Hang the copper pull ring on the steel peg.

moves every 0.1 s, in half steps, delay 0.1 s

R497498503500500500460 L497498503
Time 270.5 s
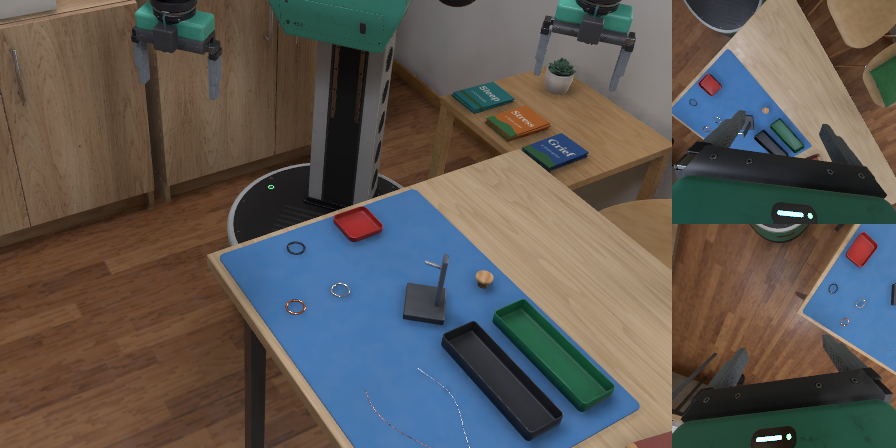C540 R446679541500600500596500471110e405636625 L603667546500600500595500470110e649625627

R503504500500500500460
R511512493500500500460
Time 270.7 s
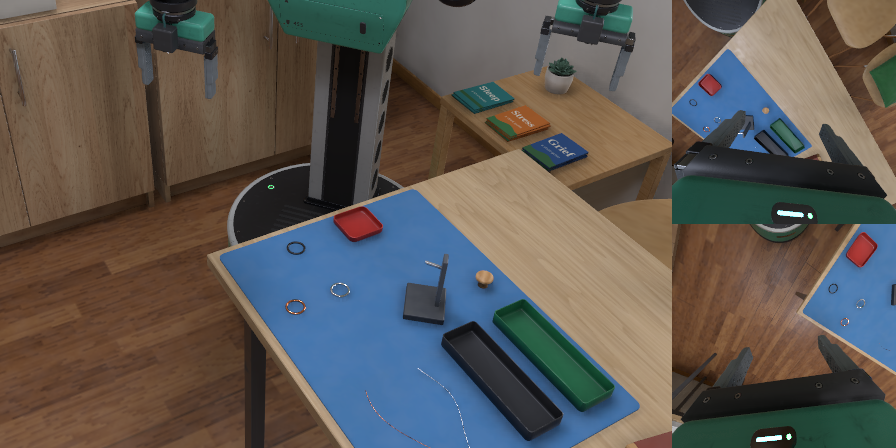C540 R445679541500600500596500471086e405636625 L603667546500600500595500470110e649625627

R525526482497498500480
R539542467492494501500 L500498503
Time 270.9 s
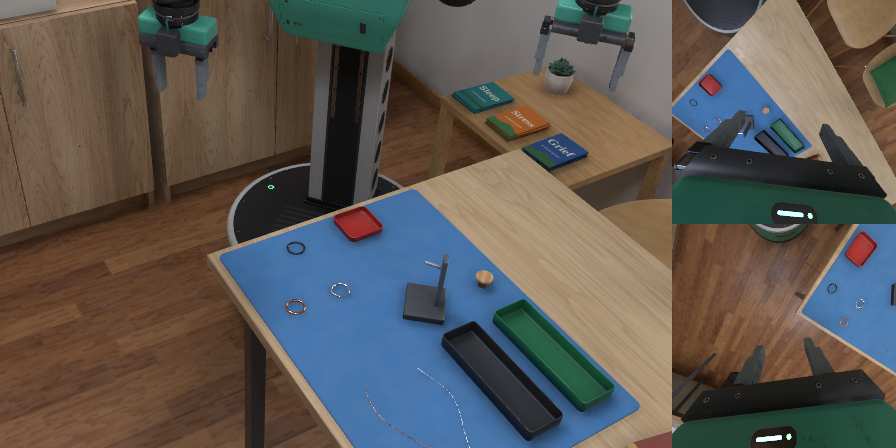C540 R447681540500600500596500471055e406637624 L603667546500600500595500470110e649625627

R554558456489490501500
R560566448486488502500
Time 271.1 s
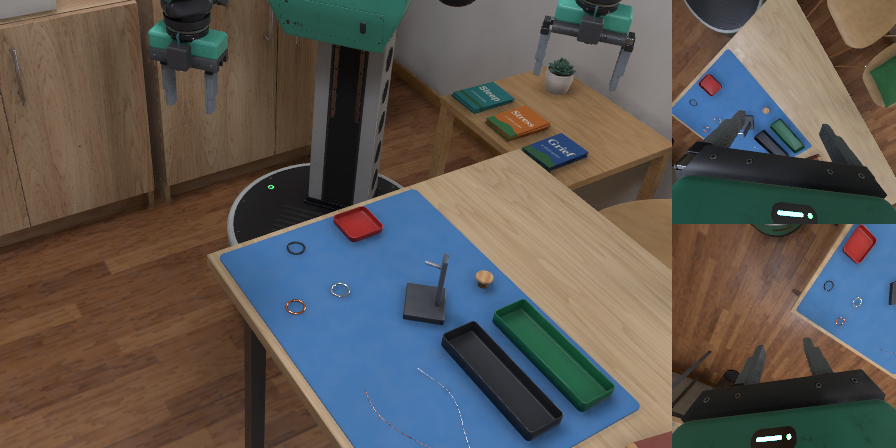C540 R452686535500600497596499474055e408639621 L603667546500600500595500470110e649625627

R564572446483488502500
R564572446480488502500
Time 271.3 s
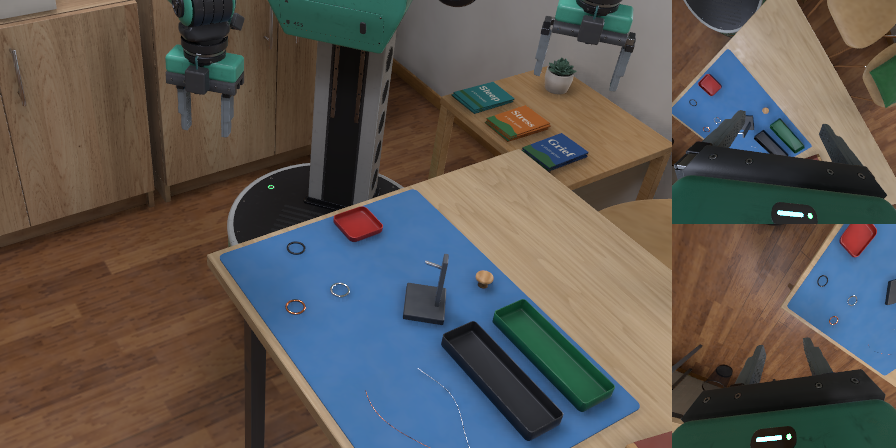C540 R459693529499600492598499478055e413643617 L604667546500600500595500470110e649625627

R565572445480486502500
R564572443483486502500
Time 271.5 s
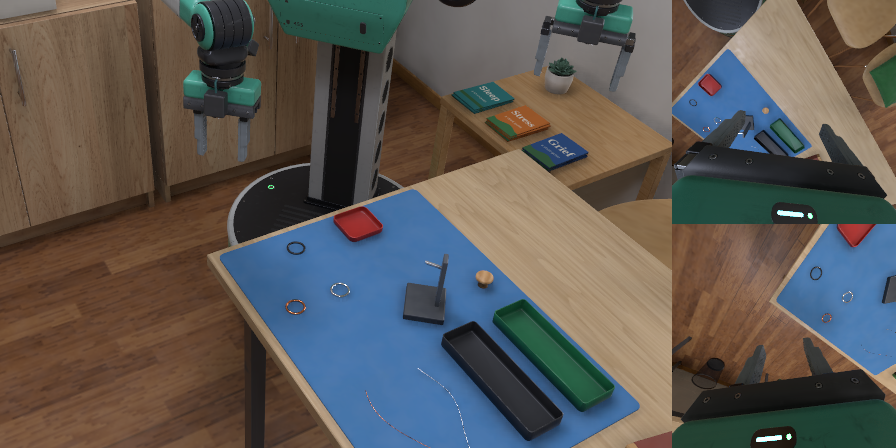C540 R466701524499599486598498482055e418647614 L603667546500600500595500470110e649625627

R562572445483486502500
R563576448482486501500
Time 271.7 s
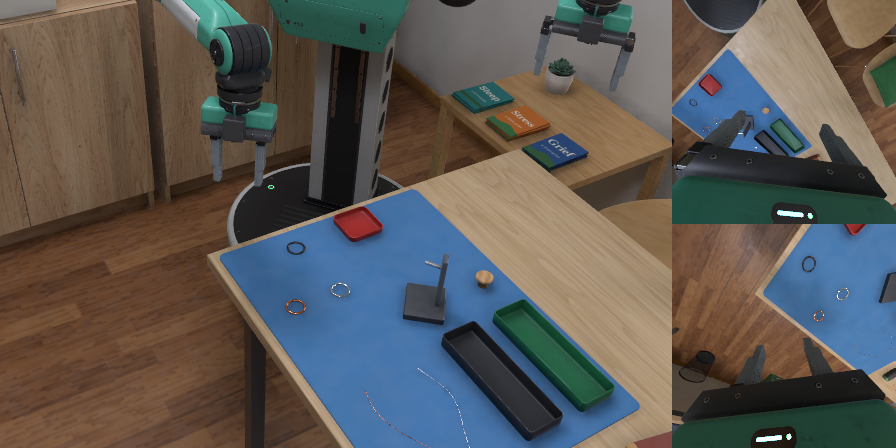C540 R474711516499598479599498489055e427654609 L604667546500600500595500470110e649625627

R561576449480486502500
R559576450482488503500
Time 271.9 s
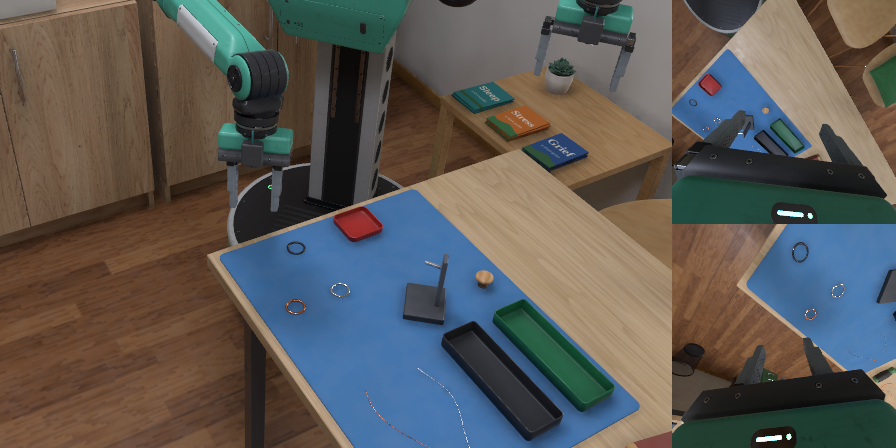C540 R479717512500597474600498493055e430657608 L604667546500600500595500470110e649625627

R557580451483488502500
R553582453482486501500
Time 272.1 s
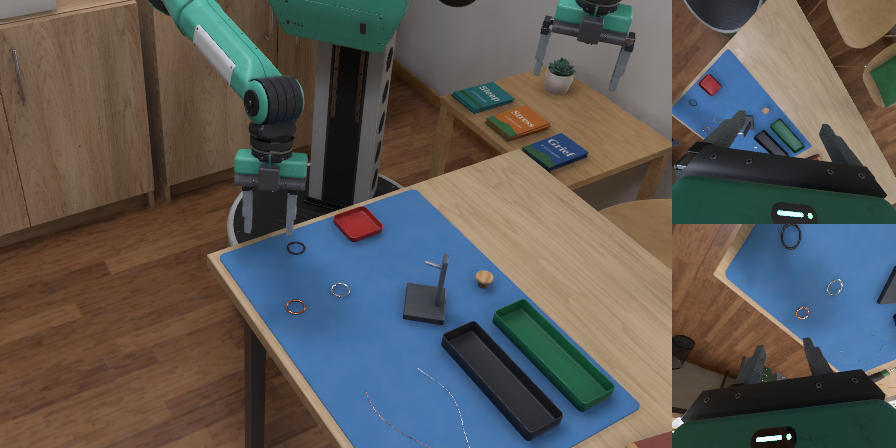C540 R486726506500595469600499497055e437663605 L603667546500600500595500470110e649625627

R545580460483488502500
R536576468489492501500
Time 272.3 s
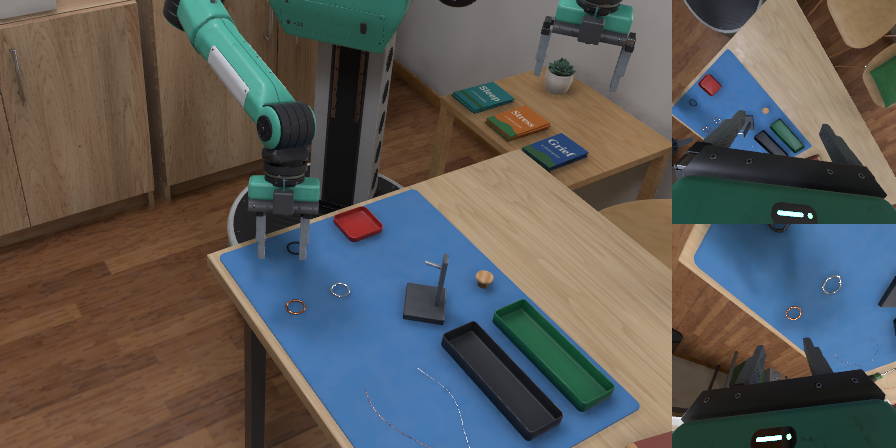C540 R491735501501593463600499502055e444669604 L604667546500600500595500470110e649625627

R524560480492496501500
R512544492
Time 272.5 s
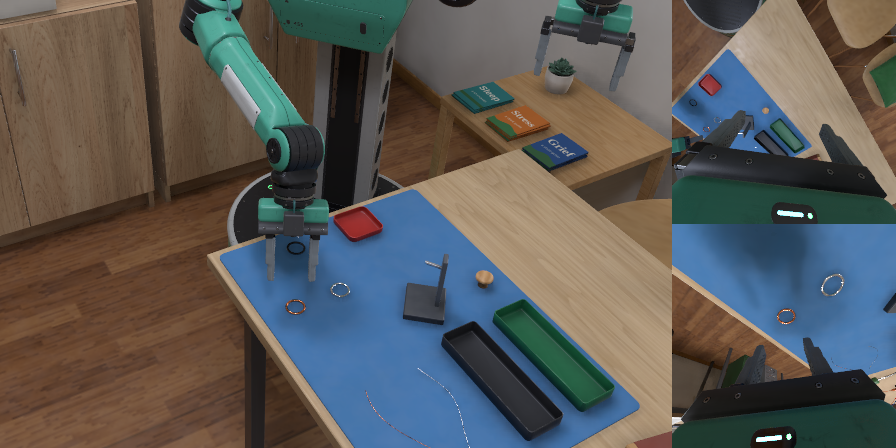C540 R495742498502592461600500504055e451676603 L603667546500600500595500470110e649625627

R501524498
R499514502
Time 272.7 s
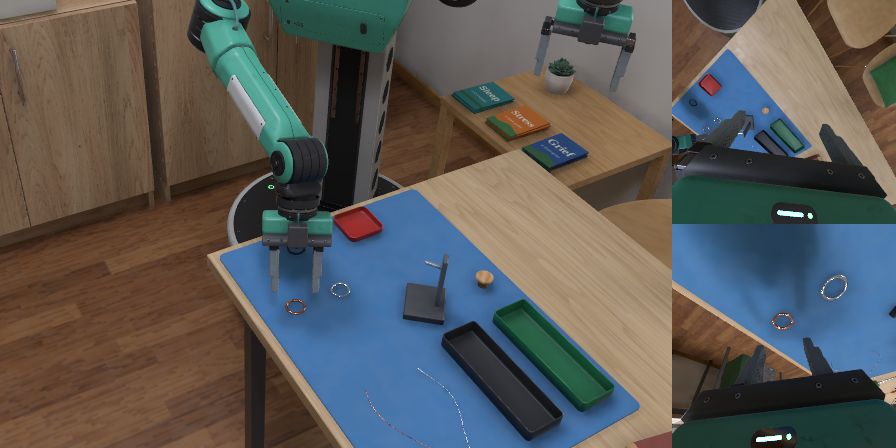C540 R496747497502591459600500505055e454680603 L604667546500600500595500470110e649625627

R497506503
hold
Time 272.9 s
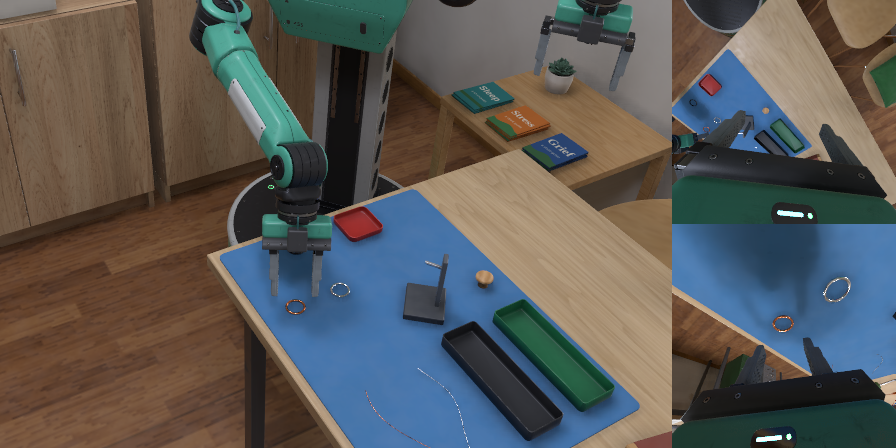C540 R496748497502591459600500505055e455681603 L603667546500600500595500470110e649625627

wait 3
R499496504
R498494506
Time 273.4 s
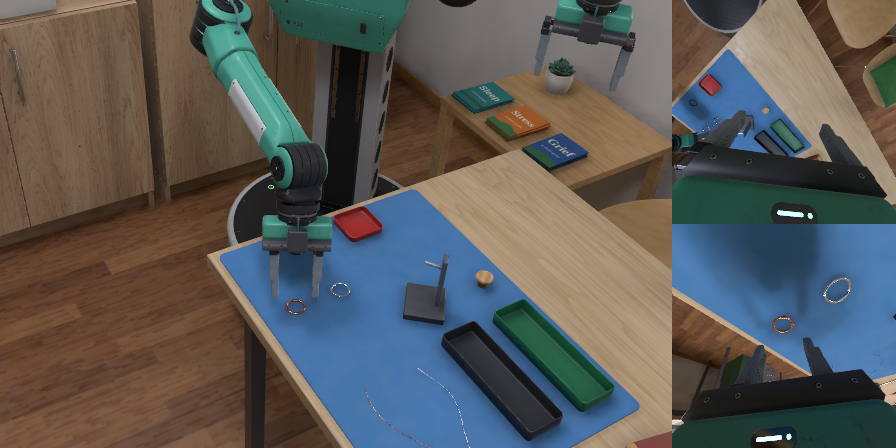C540 R496748497502591459600500505055e455681603 L603667546500600500595500470110e649625627

R497494507
hold
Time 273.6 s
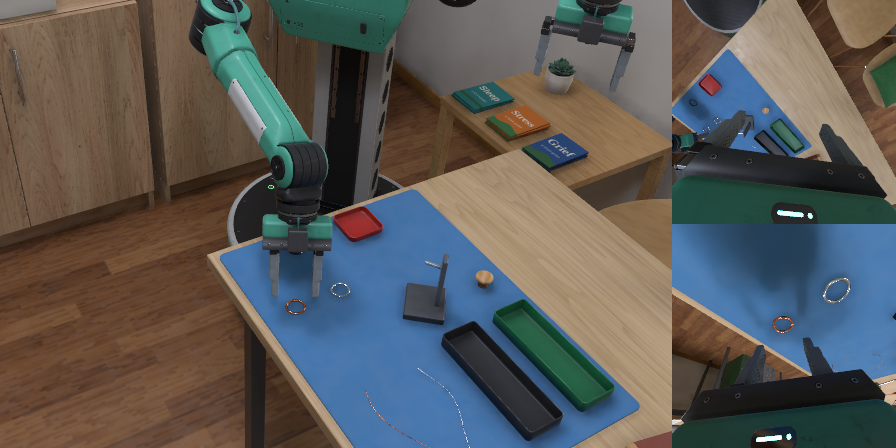C540 R496748497502591459600500505055e455681603 L604667546500600500595500470110e649625627

hold
hold
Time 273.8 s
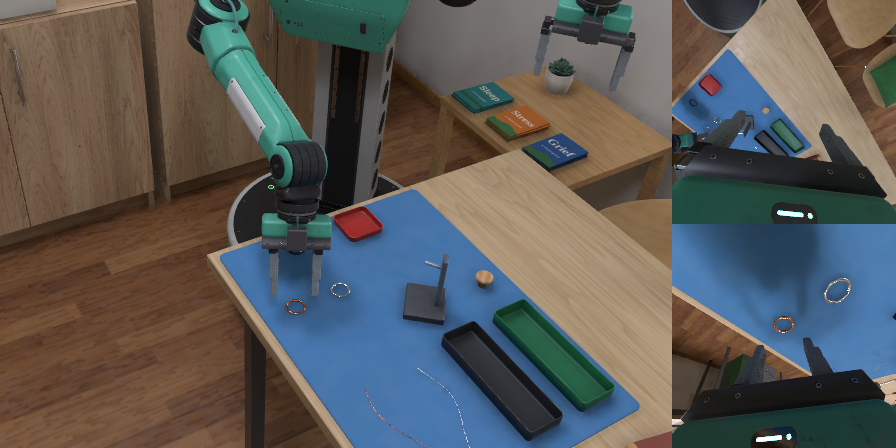C540 R496748498502591459600500505055e454681603 L603667546500600500595500470110e649625627

R501510506
R502522507
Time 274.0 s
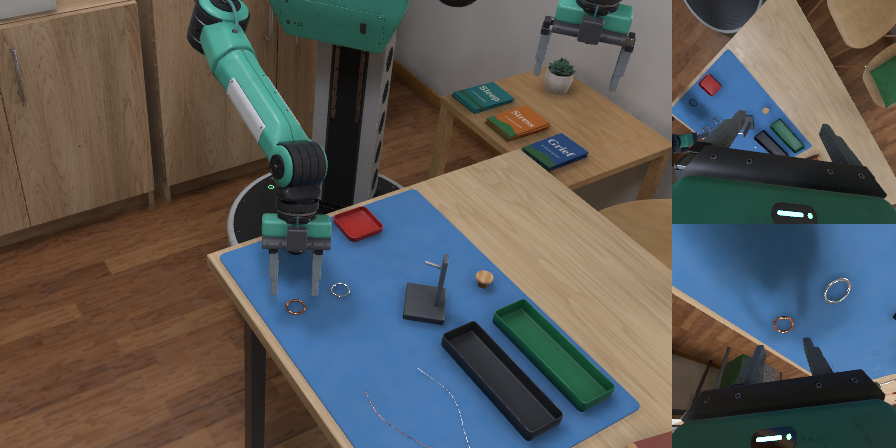C540 R496748498502591459600500505055e454681603 L603667546500600500595500470110e649625627

R502534507
R501538506
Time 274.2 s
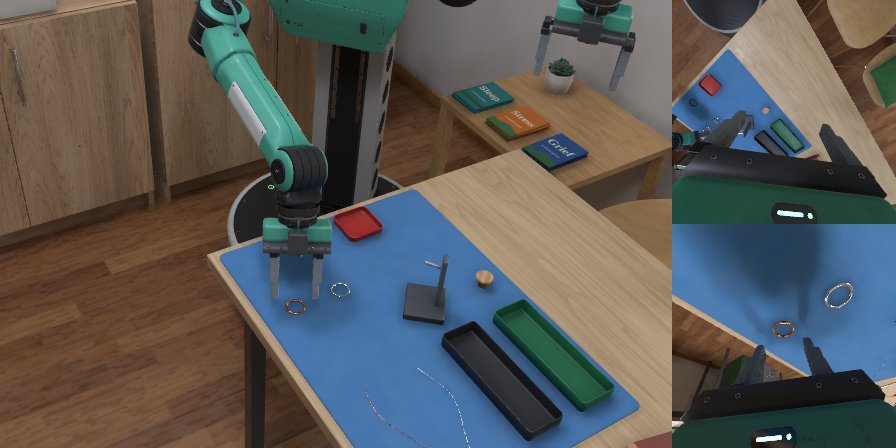C540 R496751498502591459600500505055e454682603 L603667546500600500595500470110e649625627

R501532506
R499516504500500500500
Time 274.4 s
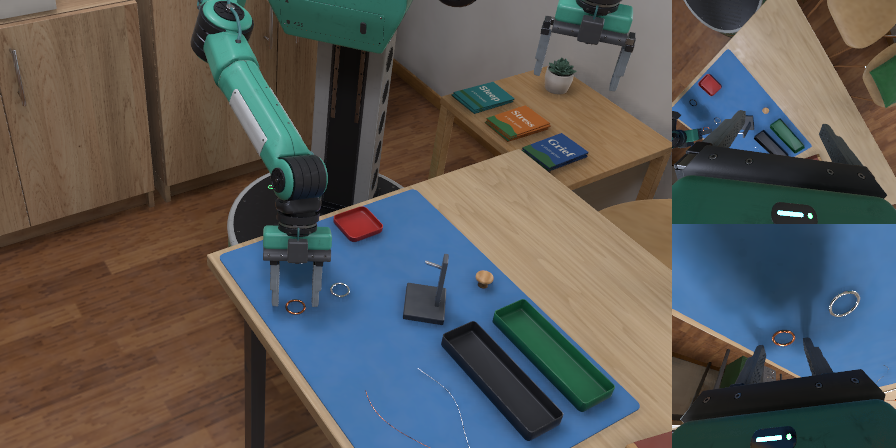C540 R496756498502591459600500505055e455685604 L603667546500600500595500470110e649625627

hold
hold
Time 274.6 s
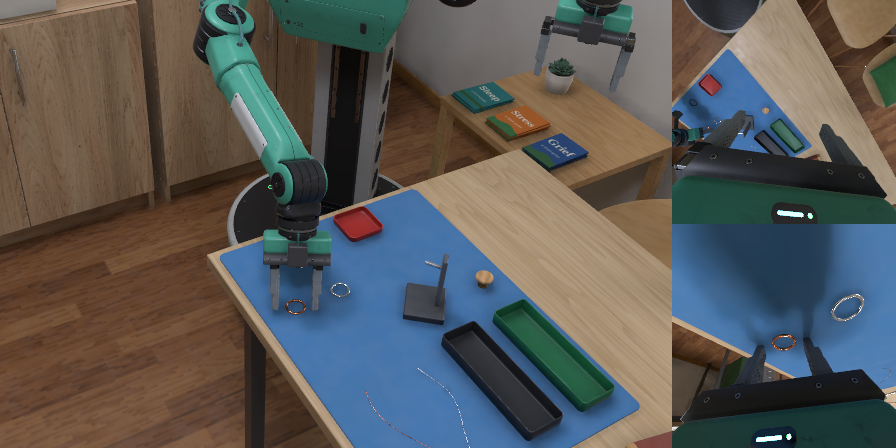C540 R496757498502591459600500505055e456686604 L603667546500600500595500470110e649625627

R499498504500500500460
R499498504500500500460
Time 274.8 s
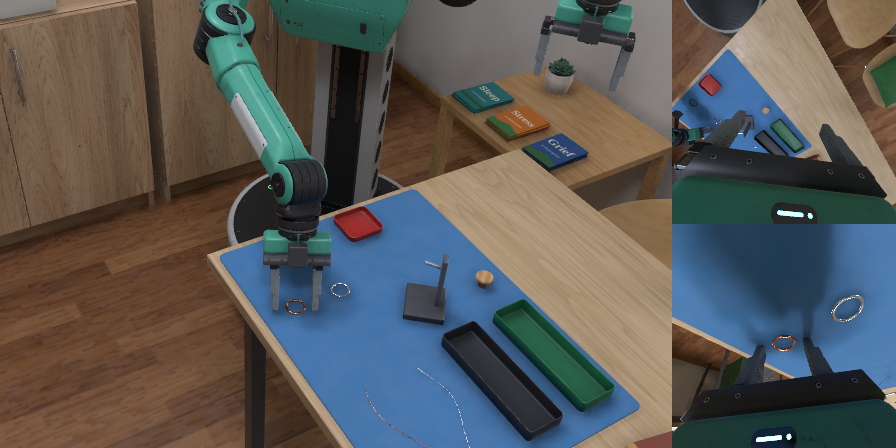C540 R496757498502591459600500505055e456687604 L603667546500600500595500470110e649625627

R499498504500500500460
R496498505500500500465
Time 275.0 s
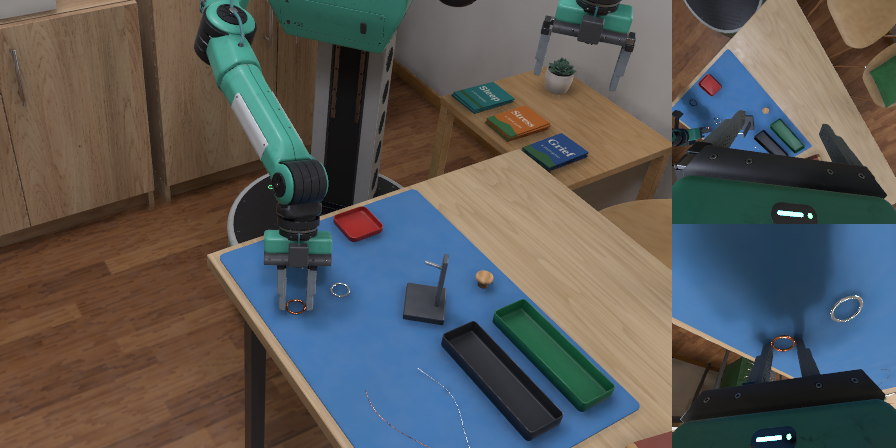C540 R496757498502591459600500505034e457687604 L604667546500600500595500470110e649625627

hold
hold
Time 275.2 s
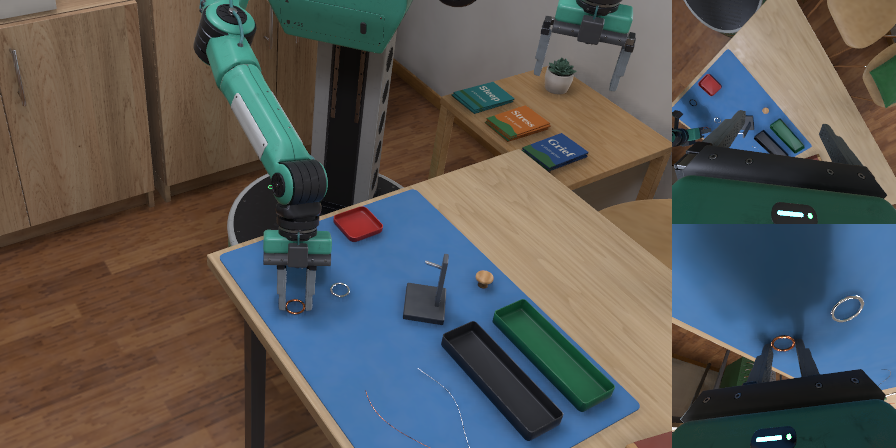C540 R496757498502591460600500505034e457687604 L603667546500600500595500470110e649625627

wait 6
R499500504
hold
hold
R502488504
R503476505500502497500
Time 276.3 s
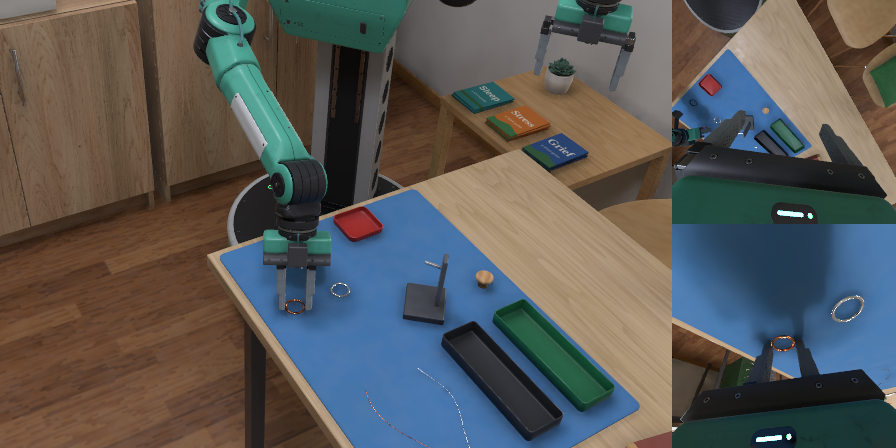C540 R496757498502591459600500505034e456687604 L603667546500600500595500470110e649625627

R511460506500506487500
R519456508500508477500
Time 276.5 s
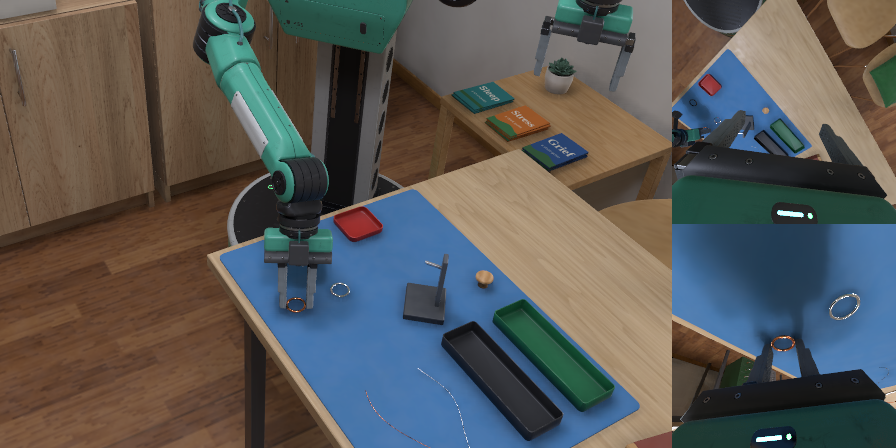C540 R497754498503591460600499504034e454684603 L604667546500600500595500470110e649625627

R527456509500512469500
R534462509500514464500
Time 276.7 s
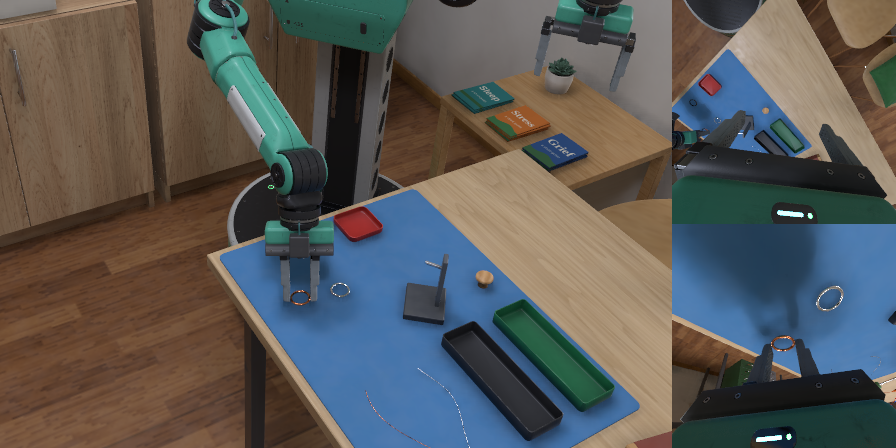C540 R499751499508591460600492501034e453683603 L604667546500600500595500470110e649625627

R538464510500514464500e477492500
R542466511500512464500
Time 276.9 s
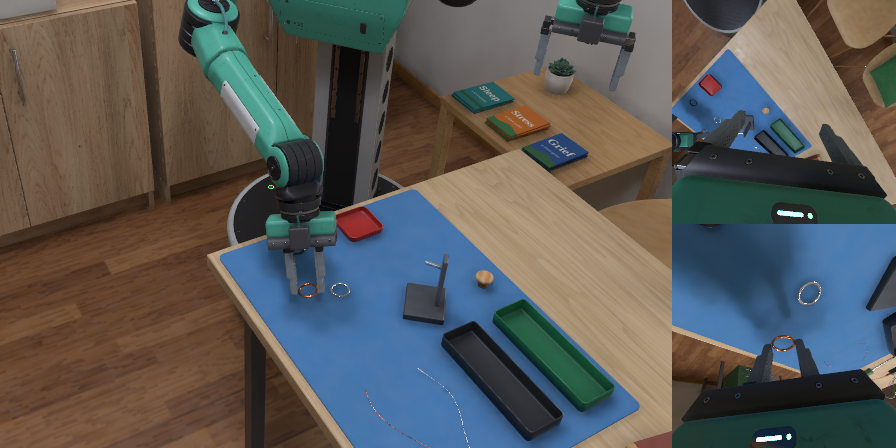C540 R502747499517590459598479496034e449682603 L603667546500600500595500470110e649625627

R542468511502514466500
R545472511500514464500
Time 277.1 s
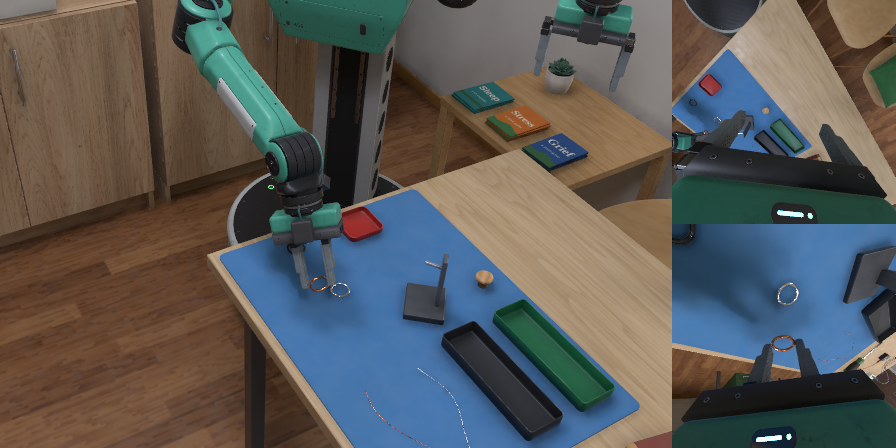C540 R507744500526587458594468491034e446680603 L604667546500600500595500470110e649626627

R545476511500514464500
R548476511500514464500
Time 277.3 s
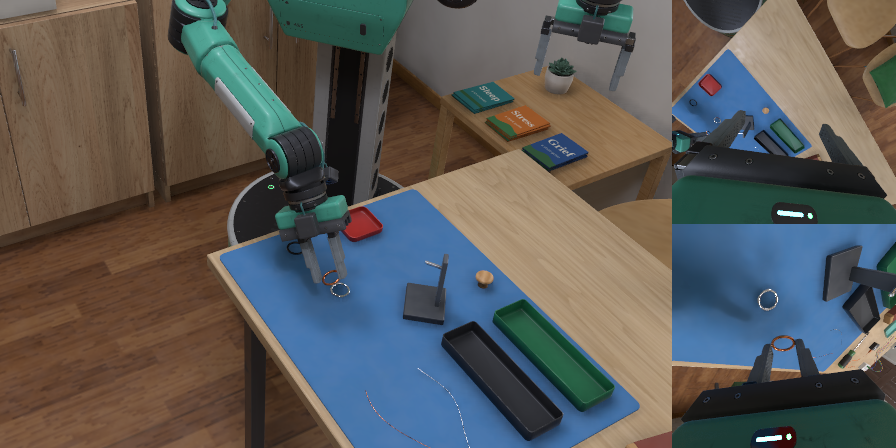C540 R513740501537582457587453485034e442681604 L604667546500600500595500470110e649626627

R548478511500514464500
R548480511500514464500
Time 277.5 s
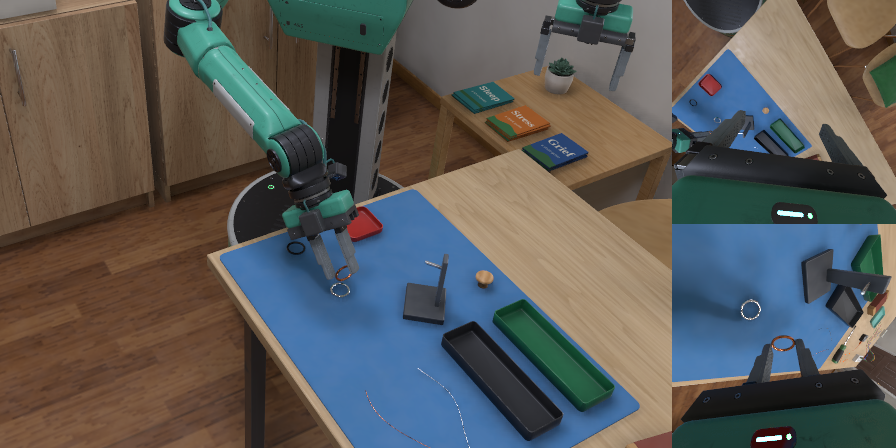C540 R517739502543579455581445481034e442682604 L603667546500600500595500470110e649626627

R548482511500514464500
R549482509500514464500
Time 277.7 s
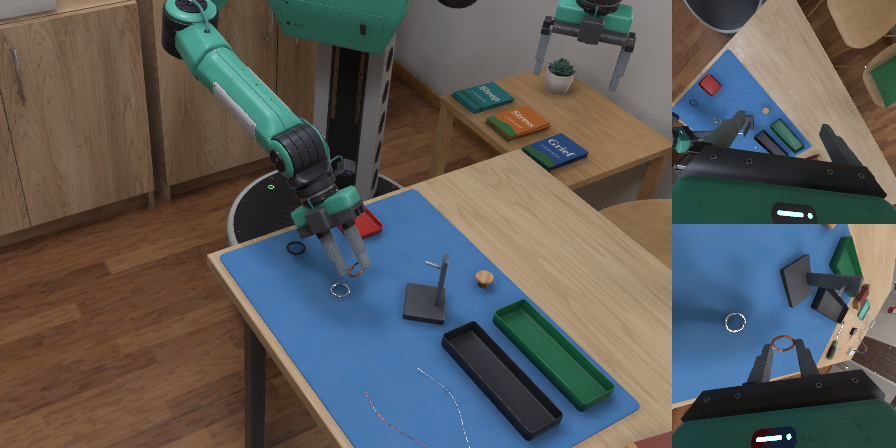C540 R522737502550573453573435477034e440684604 L604667546500600500595500470110e649626627

R549482509500514464500
R548484511500514464500
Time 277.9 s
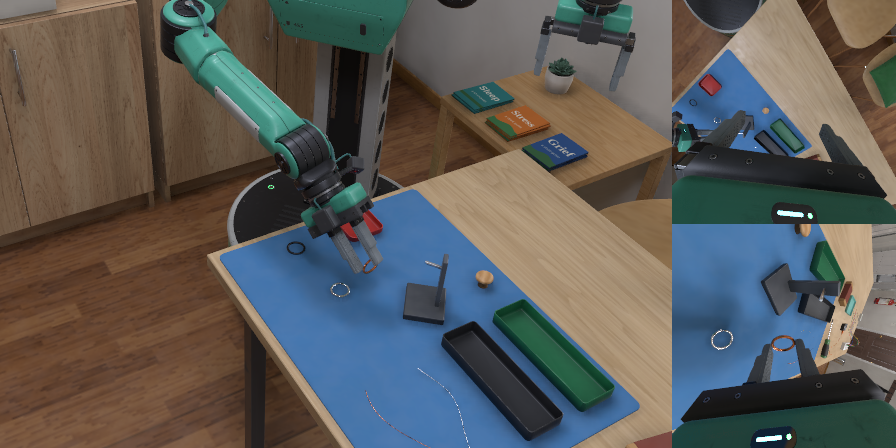C540 R527735503556566451562427473034e440686604 L603667546500600500595500470110e649626627

R548486511499512466500
R548486508501512467500
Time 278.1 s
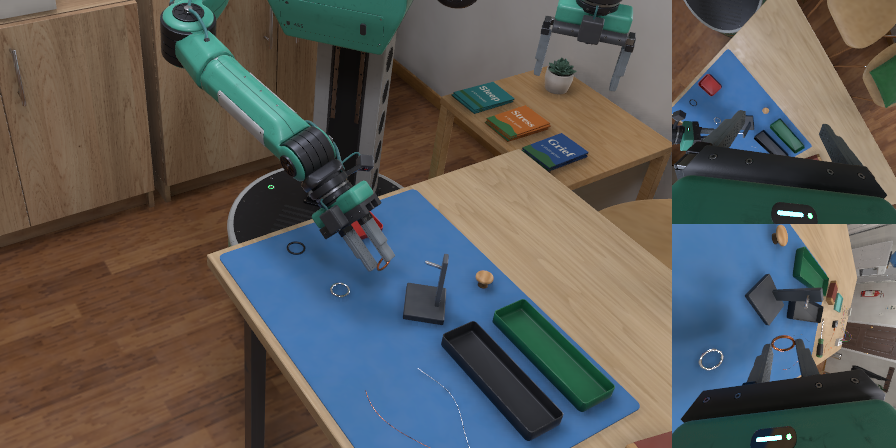C540 R532734504562559448551420470034e440688605 L604667546500600500595500470110e649626627

R543490507500510474500
R536492506499508482500
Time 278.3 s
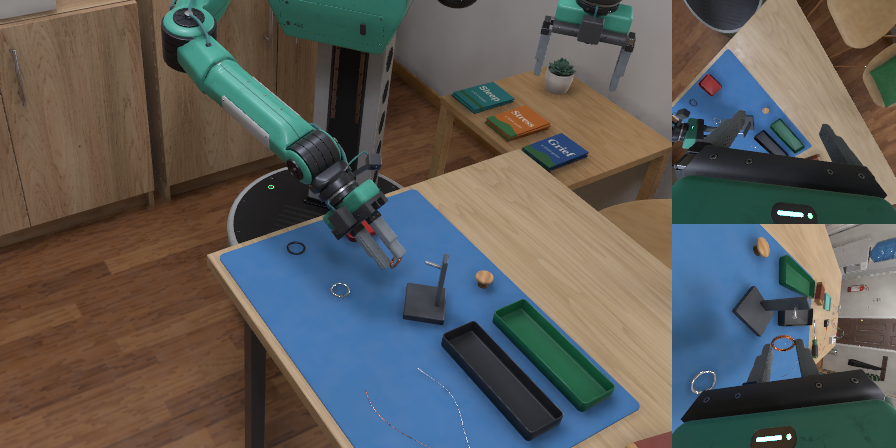C540 R537733504566552445540414467034e440691605 L603667546500600500595500470110e649626627

R525494504499504489500
R515494504499502494500
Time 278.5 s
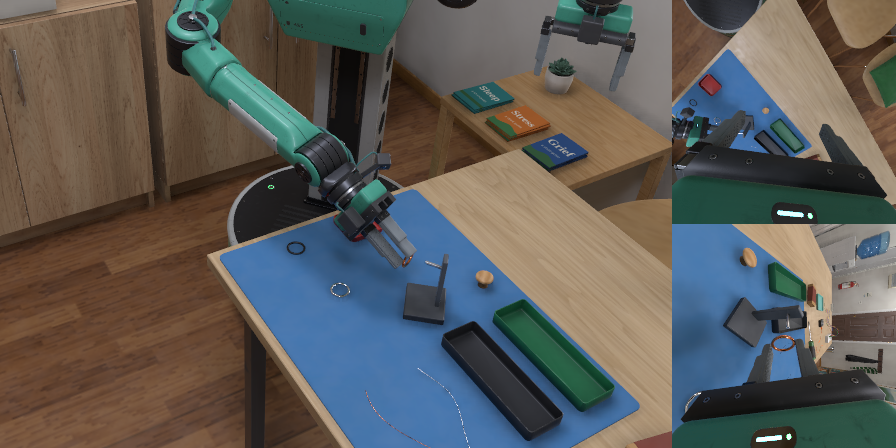C540 R542732504568546443532411466034e443692605 L604667546500600500595500470110e649626627

R506496502
hold
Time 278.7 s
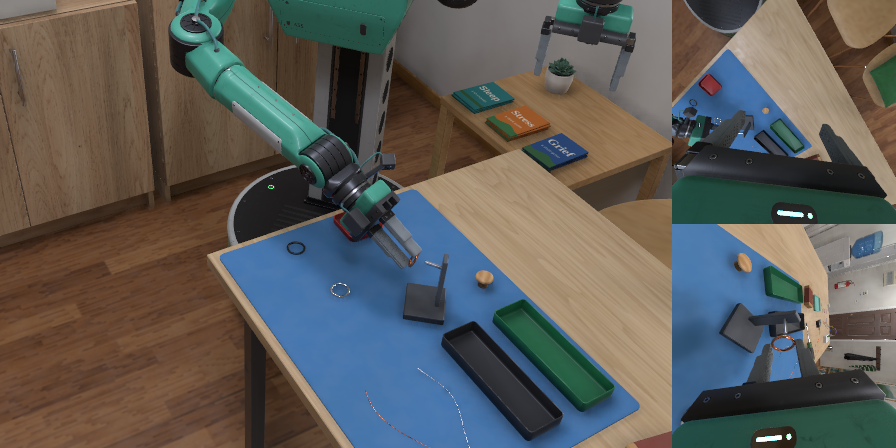C540 R544732504568545443530411466034e443692605 L604667546500600500595500470110e649626627

hold
hold
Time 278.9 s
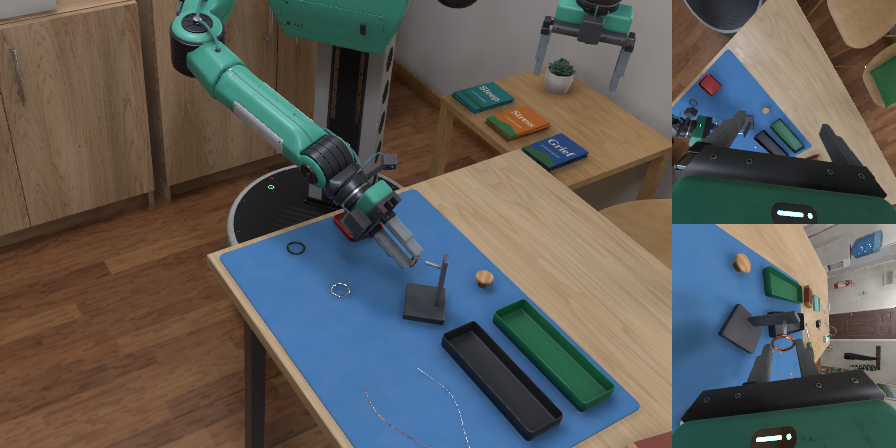C540 R544732504568545443530411466034e444692605 L603667546500600500595500470110e649626627

R507500503
R516502500
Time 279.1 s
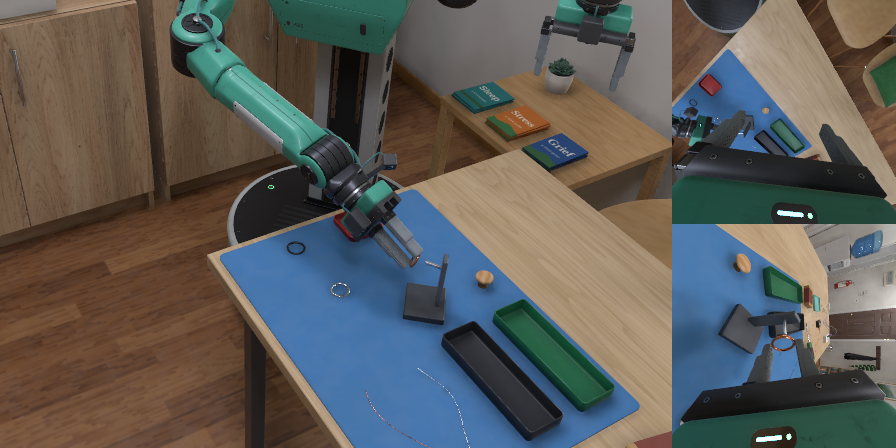C540 R544732504568545443530411466034e444692605 L603667546500600500595500470110e649626627

R525506497
R525506494
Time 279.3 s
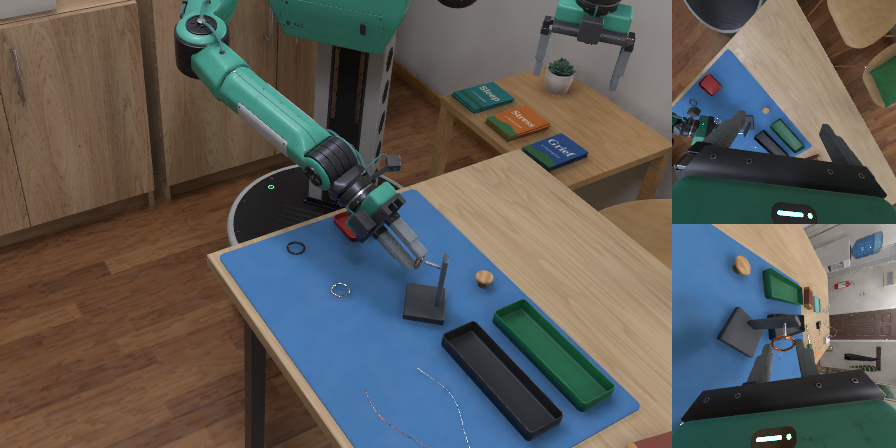C540 R547733503569545443530411466034e448694605 L604667546500600500595500470110e649626627

R525508497
R520508498
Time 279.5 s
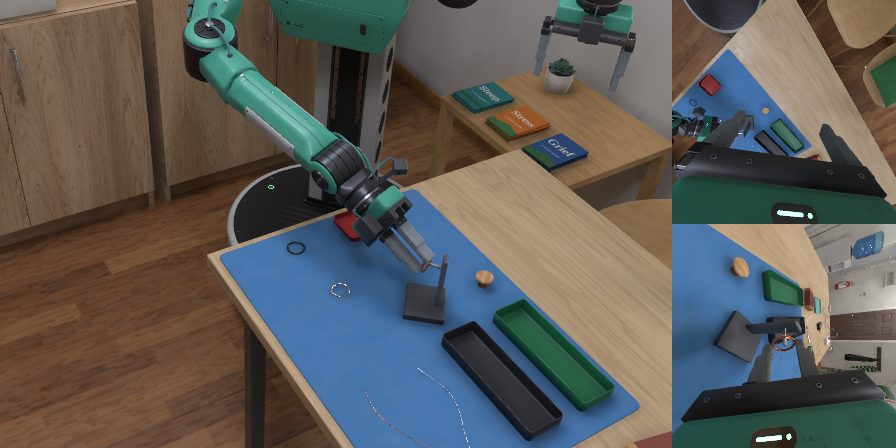C540 R549733503568545443530411466034e450694605 L604667546500600500595500470110e649626627

R513508500
R504506501
